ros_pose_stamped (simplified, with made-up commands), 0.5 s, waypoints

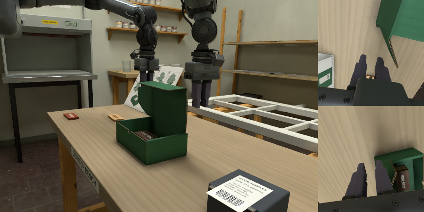R 558 -257 193, 0 0 -100, -100 0 0, 20. L 533 91 193, 0 0 -100, -99 -13 0, 20. Camera 124 -830 339, 44 87 -22, 89 -45 2
right_pose: {position: {x: 0.5575, y: -0.2566, z: 0.1926}, orientation: {x: -0.709, y: 0.705, z: 0.002, w: 0.002}}
right_gripper: {position: 0.0201}
left_pose: {position: {x: 0.5334, y: 0.0909, z: 0.1926}, orientation: {x: 0.750, y: -0.661, z: -0.001, w: 0.001}}
left_gripper: {position: 0.0198}

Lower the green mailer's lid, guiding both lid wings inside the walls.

right_pose: {position: {x: 0.5396, y: -0.2249, z: 0.1926}, orientation: {x: -0.709, y: 0.705, z: 0.002, w: 0.002}}
left_pose: {position: {x: 0.5187, y: 0.0574, z: 0.1925}, orientation: {x: 0.752, y: -0.659, z: -0.001, w: 0.002}}
